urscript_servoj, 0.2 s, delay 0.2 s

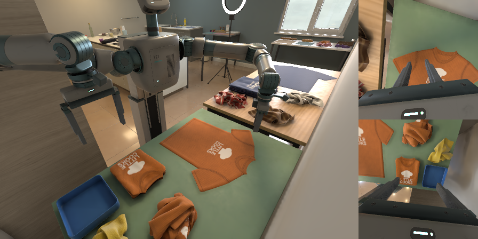R joints 22 108 -7 128 -68 91 -146, 354 -488 362, 0 0 -100, 0 -100 0, 128. L joints 86 32 -95 93 87 -83 84, 644 163 146, 0 0 -100, 39 -92 0, 46. Torso joints 719. Base. Camera 852 -615 699, -59 57 -57, 72 70 -4
servoj([0.3765, 1.8763, -0.1281, 2.2350, -1.1858, 1.5944, -2.5501]) # right
rq_move(0) # right
servoj([1.5070, 0.5607, -1.6539, 1.6145, 1.5107, -1.4553, 1.4586]) # left
rq_move(163) # left
set_torso([0.719])
set_base([0.000, 0.000, 0.0000])

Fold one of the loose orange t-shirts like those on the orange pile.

servoj([0.3779, 1.8768, -0.1291, 2.2349, -1.1853, 1.5949, -2.5505]) # right
servoj([1.4211, 0.5636, -1.6930, 1.5723, 1.4363, -1.3694, 1.4821]) # left
set_base([0.000, 0.000, 0.0005])
